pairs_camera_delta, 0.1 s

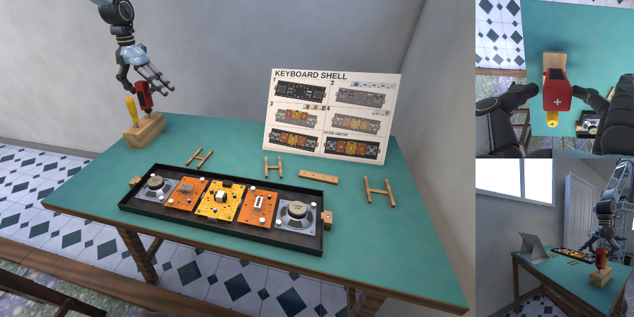R -386 -271 949, 6 79 61, 96 12 -25, 57, tips 0 -41 164, 30 120 161, 0 39 166, -30 124 157. Base. Camera 523, -4 -80 -60

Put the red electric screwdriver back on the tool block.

position x=-2 y=-33 z=-25 rotation rx=-0.2 ry=+0.0 rz=+0.0 grip=-1 thumb thumb_x=+0 thumb_y=+0 thumb_z=+0 index index_x=+0 index_y=+3 index_z=-3 middle middle_x=+0 middle_y=+0 middle_z=+0 ring ring_x=+0 ring_y=+0 ring_z=+0 | base forward=+0 left=+0 turn_left=+0.0
